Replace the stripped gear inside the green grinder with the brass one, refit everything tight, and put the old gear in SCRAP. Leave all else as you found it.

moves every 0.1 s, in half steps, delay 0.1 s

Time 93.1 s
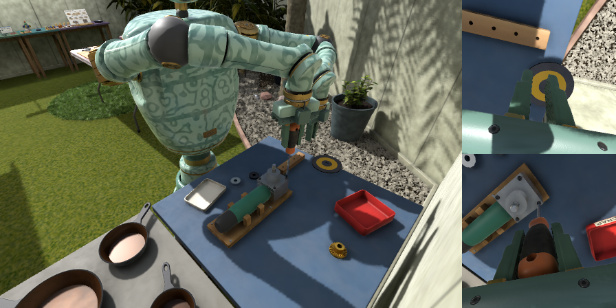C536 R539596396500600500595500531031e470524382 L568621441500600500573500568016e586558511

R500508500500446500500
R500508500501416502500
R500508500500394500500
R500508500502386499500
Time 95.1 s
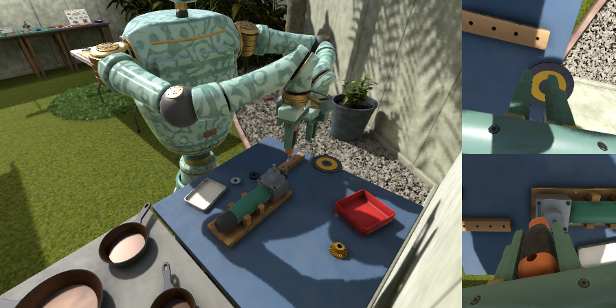C536 R538596397500600500455500411031e470557379 L567621442500600500573500568016e586558511

R498504501501386502500
R500504500501404502500e502518506
R498504501501430502500
R498496501500460500500
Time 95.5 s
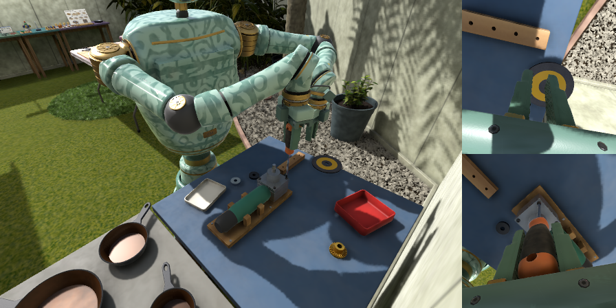C536 R538596397500600500534500406031e470562381 L567621442500600500573500568016e587558511

R498488501500490500500
R498486501500524500500
R500492500500554500500
R500498500500584500500
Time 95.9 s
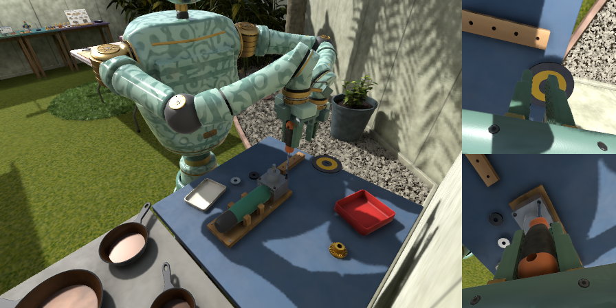C536 R538595397500600500542500409031e471560380 L567621442500600500573500568016e587558511

R500500500500604500500
R500500500500614500500
R498498501500616500500
R498498501499616498500e495478493
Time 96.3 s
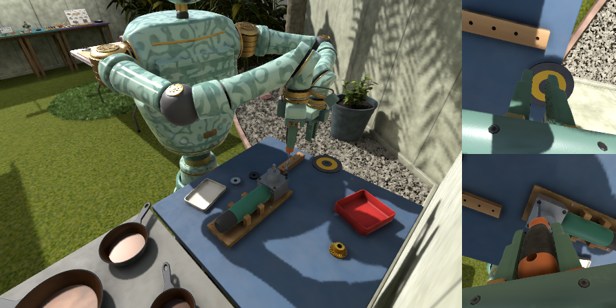C536 R538595396499600500470500405031e470554378 L568621441500600500573500568016e587558511

R500500500499616498500
R500500500500614500500
R498498501500614500500
R500498500500616500500
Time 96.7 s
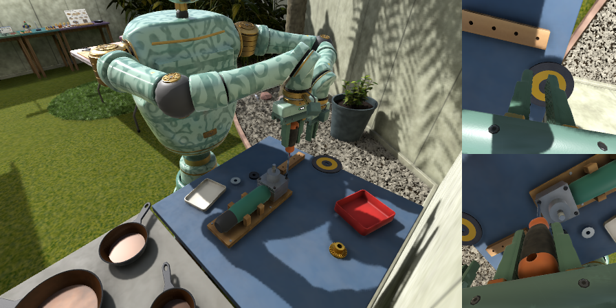C536 R538595396500600500407500463031e469548377 L568621441500600500573500568016e587558511

R500498500500616500500
R500498500500616500500
R499498503500616500500
R498500501500614500500
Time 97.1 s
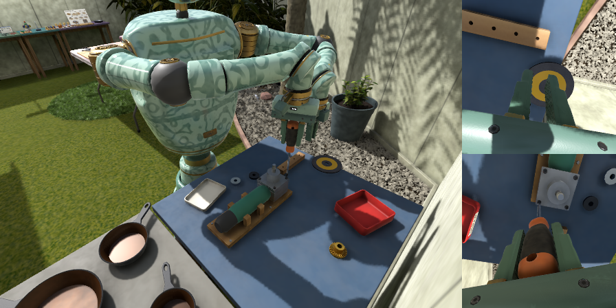C536 R539595396500600500413500549031e469540376 L568621441500600500573500568016e587558511

R500500500500616500500
R500498500500616500500
R500498500498616501500
R498498501500614500500
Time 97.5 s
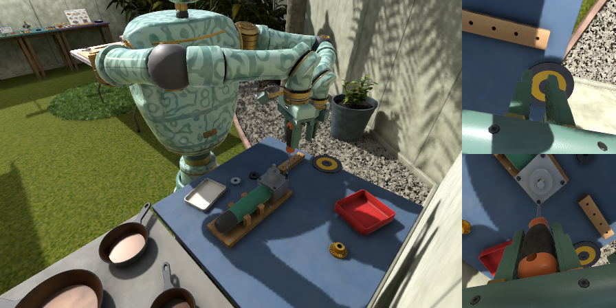C536 R539595396501600500483500599031e469533378 L568621441500600500573500568016e587558511

R498498501500616500500
R498500501500616500500
R500498500498610501500
R500498500498594501500e504484511
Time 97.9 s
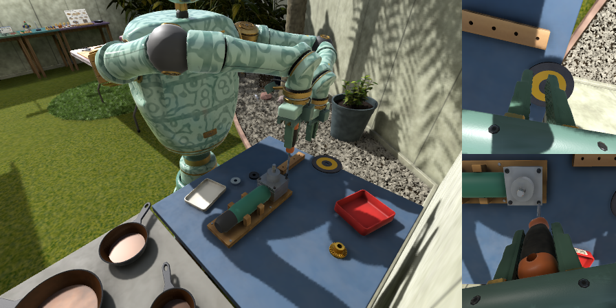C536 R539595396500600500565500576031e469525381 L568621441500600500573500568016e587558511

R500498500499568498500e500498500
R498500501499538498500
R498498501500512500500
hold
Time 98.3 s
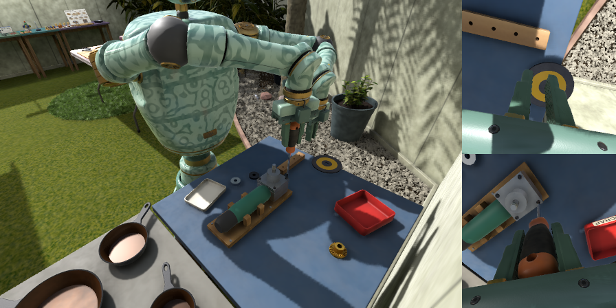C536 R539595396500600499595500532031e470523382 L567621441500600500573500568016e587559511

R498500501500500500500
R500500500
R498498501
R495496510
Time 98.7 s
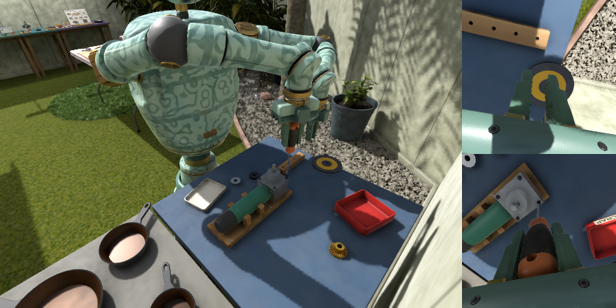C536 R539595396500600499595500531031e470523382 L568621441500600500573500568016e587558511

R492494518
R484494532
R476496539
R468500535
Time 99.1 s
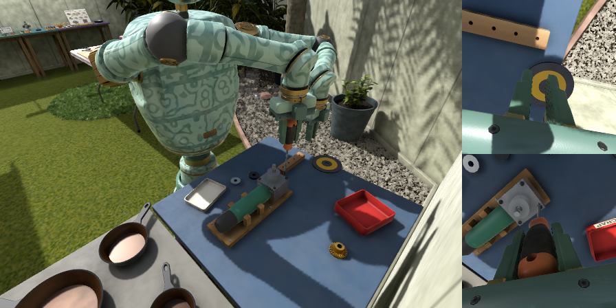C536 R537594400500600499595500531031e469521382 L568621441500600500573500568016e587558511

R464502528
R468500518
R476500511
hold
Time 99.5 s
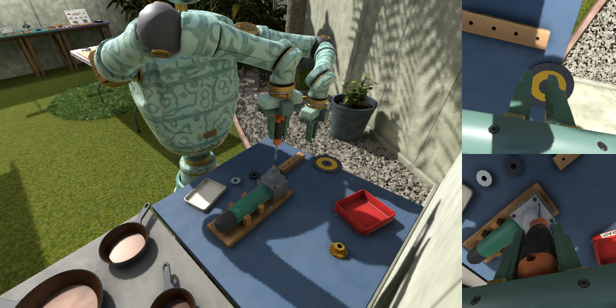C536 R530594407500600499595500531031e466517381 L567621441500600500573500568016e587558511

R496500501
hold
hold
R499502503
R499506503
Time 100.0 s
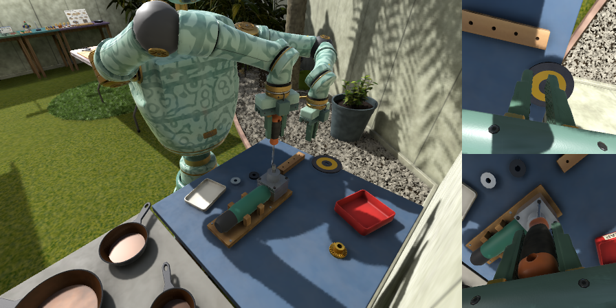C536 R529594407500600499595500531031e465517380 L568621441500600500573500568016e587558511

R501512502
R500516500500496500500
R498510501500474500500
R498510501500446500500
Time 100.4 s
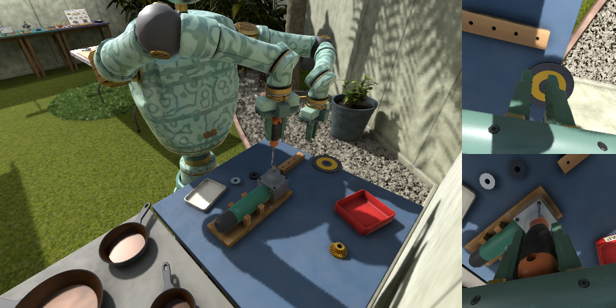C536 R529596407500600500595500532031e466518380 L567621442500600500573500568016e587558511

R500510500502416499500
R500508500502394499500
R500506500502384499500
R500506500502384499500
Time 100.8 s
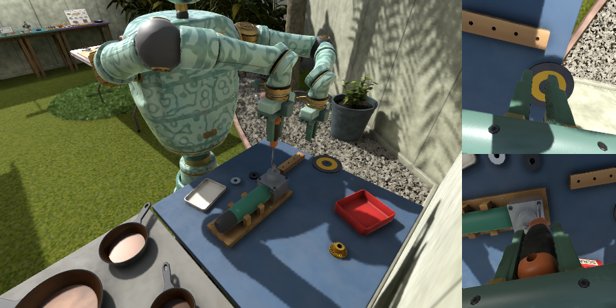C536 R529597407500600499560501580031e466524377 L567621442500600500573500568016e587558511

R500506500502384499500
R499506503502382499500
R499506503502384499500
R498506501502382499500
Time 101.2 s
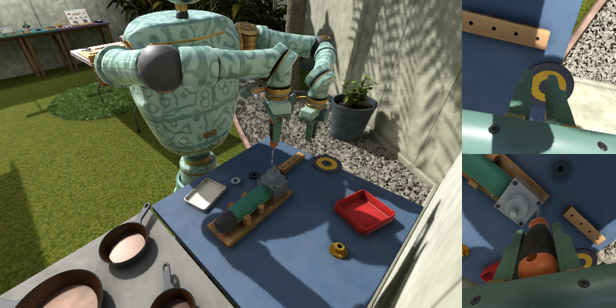C536 R529597407500600499477501597031e465534374 L567621442500600500573500568016e587558511

R500506500502384499500
R501506502502382499500
R499506503502382499500
R499506503502384499500e498554501
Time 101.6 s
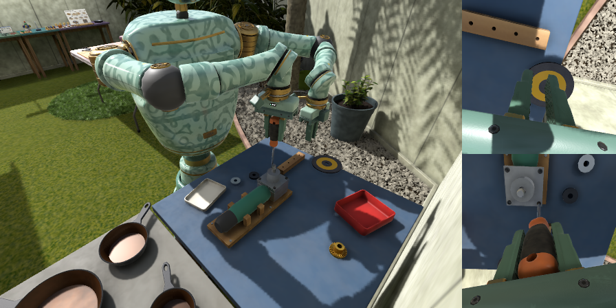C536 R528597407500600500410500543031e465543372 L567621442500600500573500568016e587558511

R499506503503382501500
R499506503503382501500
R498504501502384499500
R498504501503384501500e499552509
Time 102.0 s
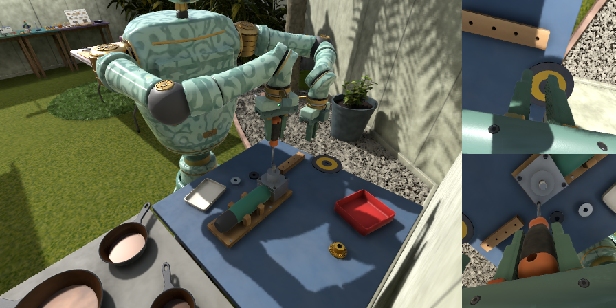C536 R528597407499600499409499458031e466552373 L568621442500600500573500568016e587558511

R498504501503384501500
R499504503502384499500
R497504503502382499500
R498504501503384501500e500520506
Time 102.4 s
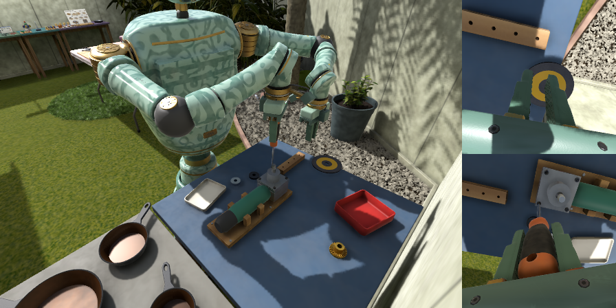C536 R528597407499600499475499403031e466561376 L568621442500600500573500568016e587558511

R498504501503406501500e498506501
R498504501501428502500
R499496503501460502500e501492497
R498488501501492502500
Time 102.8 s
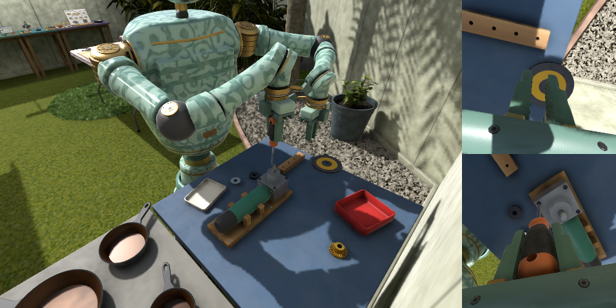C536 R528597407500600499545500411031e466564377 L567621441500600500573500568016e587558511

R498486501502526499500
R498492501500554500500
R498498501500582500500
R500500500500606500500
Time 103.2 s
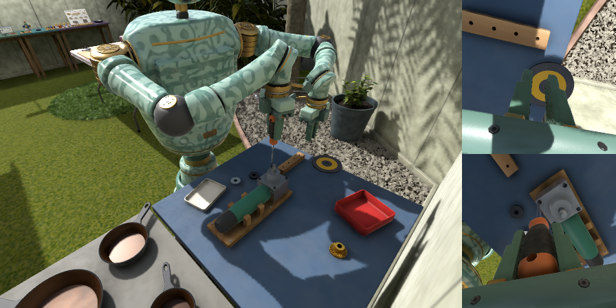C536 R528595407499600500531500405031e466559375 L567621441500600500573500568016e587558511

R500500500500614500500
R498498501500614500500
R498498501500616500500e496470495
R500498500500616500500
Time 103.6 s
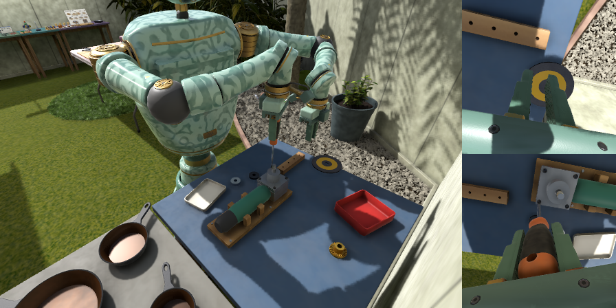C536 R528595407499600500449500414031e465549373 L568621442500600500573500568016e587558511

R501500502500614500500
R500500500500612500500
R498498501500616500500
R498498501498616501500
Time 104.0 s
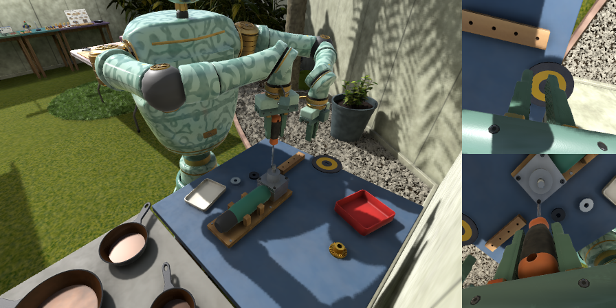C536 R528595407500600501401500485031e465541372 L568621442500600500573500568016e587558511

R500498500498614501500
R501498502500616500500
R500498500500616500500
R498498501500616500500
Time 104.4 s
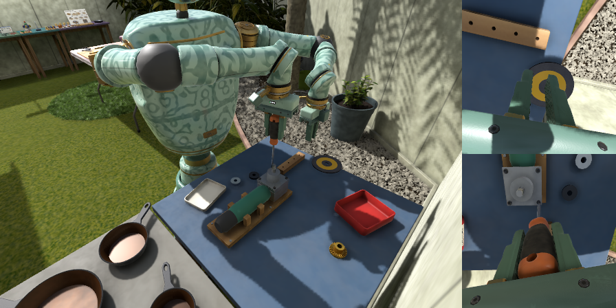C536 R529595407500600500425500567031e465531374 L568621442500600500573500568016e587558511

R498498501500614500500
R498500501500616500500
R500500500500616500500
R500498500498614501500
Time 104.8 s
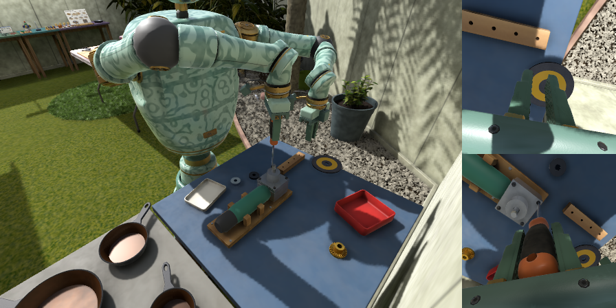C536 R529595407500600500506500600031e465521378 L568621441500600500573500568016e587558511

R500498500498616501500
R500498500500612500500e502468523
R498498501500592500500e499486509
R497498499500568500500e500506496
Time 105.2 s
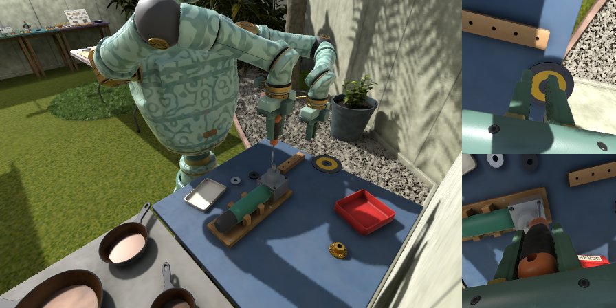C536 R529595407500600500580500560031e466513383 L568621442500600500573500568016e587558511

R499498498499538498500
hold
R499500503
R499500503
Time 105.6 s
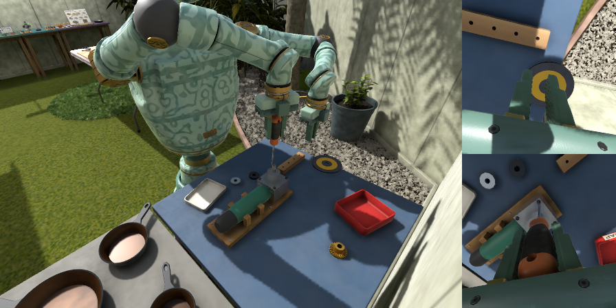C536 R529595407501600500595499531031e466513383 L568621441500600500573500568016e587558511

hold
hold
R498508501
R498516501500496500500
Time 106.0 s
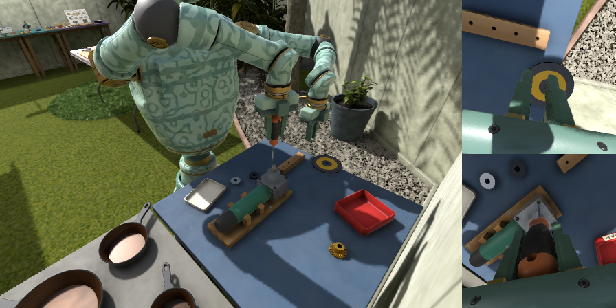C536 R529595407501600500595499531031e466513383 L568621441500600500573500568016e587558511

R498512501500474500500
R498508501500446500500
R500508500501416502500
R500506500501394502500
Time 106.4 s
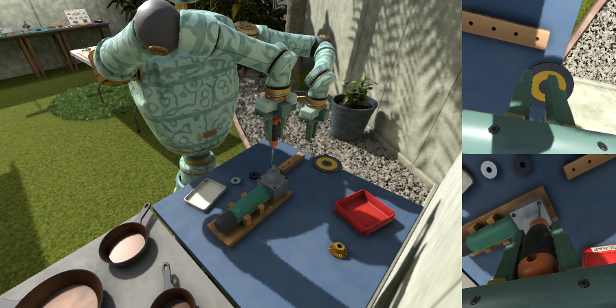C536 R529596407500600499576500565031e466518380 L567621442500600500573500568016e587558511

R498506501502386499500
R498506501502382499500
R500506500502384499500
R500506500503384501500
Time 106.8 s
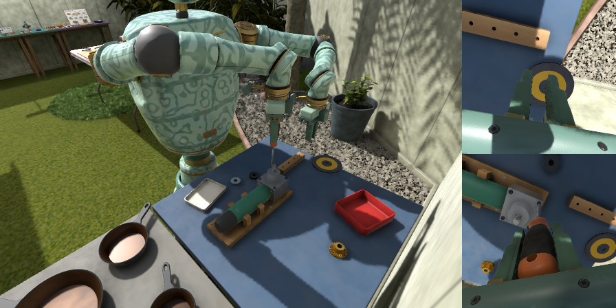C536 R528596407501600499509501600031e465526376 L567621442500600500573500568016e587558511

R500506500503384501500
R498506501502384499500
R498506501502382499500
R499506503502380499500
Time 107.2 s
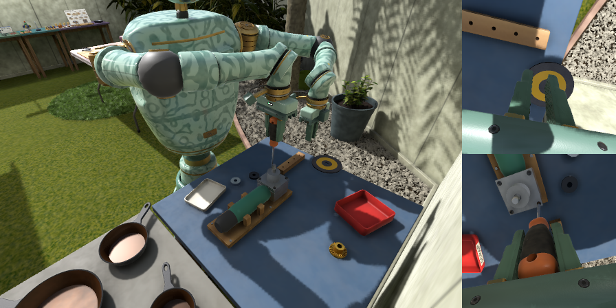C536 R528597407500600500429500571031e465535373 L567621442500600500573500568016e587558511

R499506503503384501500
R499506503503384501500
R499506503503382501500
R496504501502382499500
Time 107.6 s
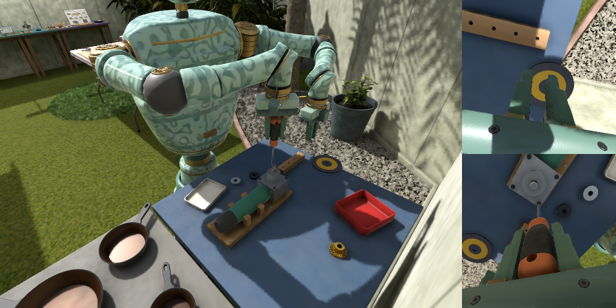C536 R528597407500600500402499479031e465546373 L568621442500600500573500568016e587558511

R496504501502382499500e499552503
R498504501503384501500
R498504501503384501500
R498504501503382501500e502548512
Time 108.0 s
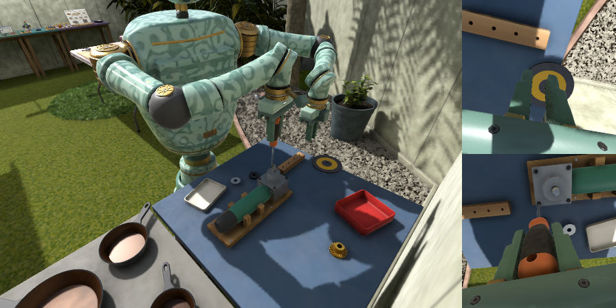C536 R528597407500600500445500417031e465554373 L568621442500600500573500568016e587558511

R496504501501380502500
R496504501501386502500
R498504501501404502500e501524508
R498502501503430501500
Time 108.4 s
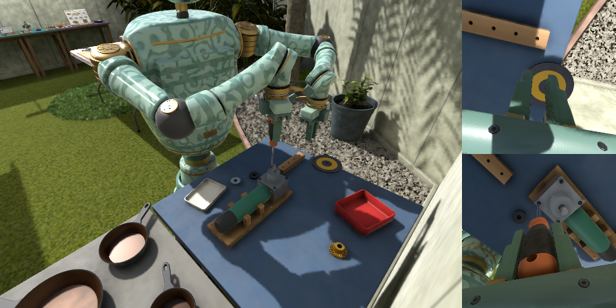C536 R528597407500600499527499404031e466562376 L568621442500600500573500568016e587558511

R498494501503462501500
R498486501501490502500
R498488501500524500500
R498496501500554500500
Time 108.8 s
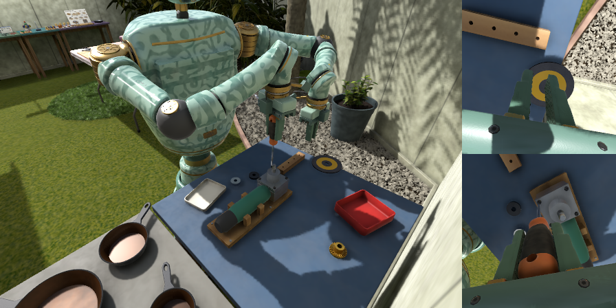C536 R528595407499600500546500411031e466562376 L568621441500600500573500568016e587558511

R500498500500584500500
R500498500500606500500
R498498501500614500500
R498498501500616500500e495464491
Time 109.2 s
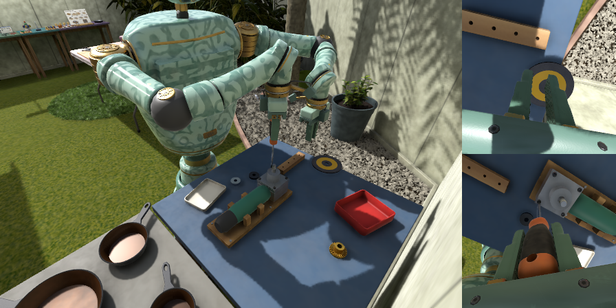C536 R528595407499600500469500405031e466553373 L568621441500600500573500568016e587558511

R500498500500614500500
R500500500500614500500e499470496
R500500500500616500500
R501498502500614500500
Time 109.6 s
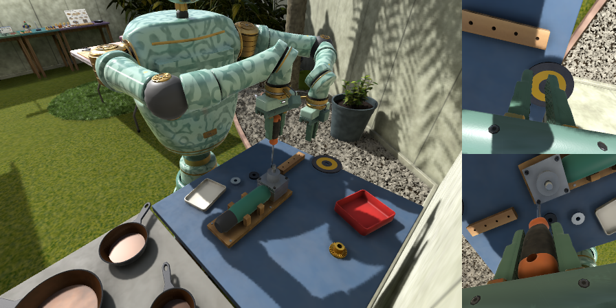C536 R528595407499600501411500454031e465547373 L568621442500600500573500568016e587558511

R499498503500614500500
R498498501498614501500
R500498500498614501500
R500498500500614500500
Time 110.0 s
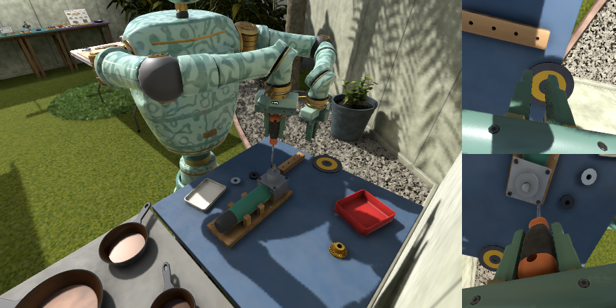C536 R528595407500600500408500539031e465537373 L567621441500600500573500568016e587558511

R500498500500616500500
R498500501500614500500
R498500501500614500500
R500498500500614500500
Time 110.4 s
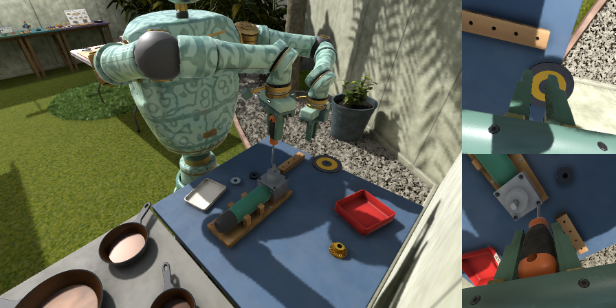C536 R528595407500600500472500596031e465528375 L568621442500600500573500568016e587558511

R500498500500616500500
R498498501500616500500
R498498501498616501500
R498498501498610501500
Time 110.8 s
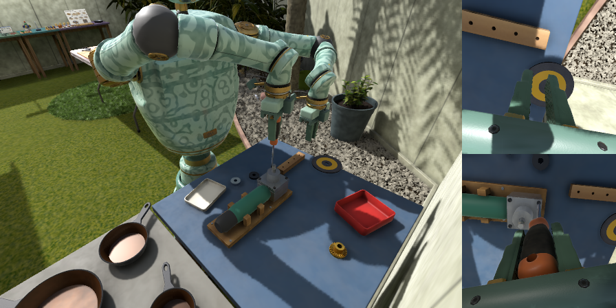C536 R529595407500600500557500582031e465518379 L568621441500600500573500568016e587558511

R499498498500592500500e503476518
R500500500500568500500e500494504
R500500500500538500500
hold
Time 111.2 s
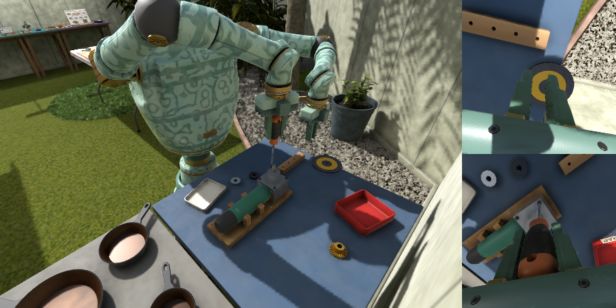C536 R529595407500600500594500533031e466513384 L567621441500600500573500568016e587558511

hold
R500500500
R500502500
R500508500
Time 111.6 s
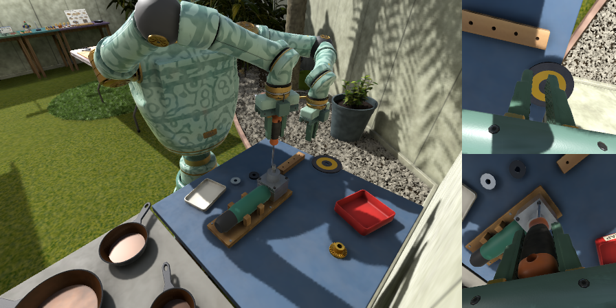C536 R529595407500600500595500531031e466513384 L568621442500600500573500568016e587558511

R500514500498496501500
R500510500497474499500
R498506501499444498500
R499506498502416499500
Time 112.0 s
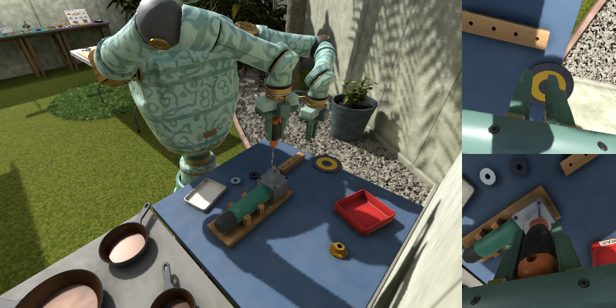C536 R529596407500600499590500544031e467514383 L567621442500600500573500568016e587558511

R500506500503394501500
R500506500502384499500
R500506500502382499500
R500506500502382499500
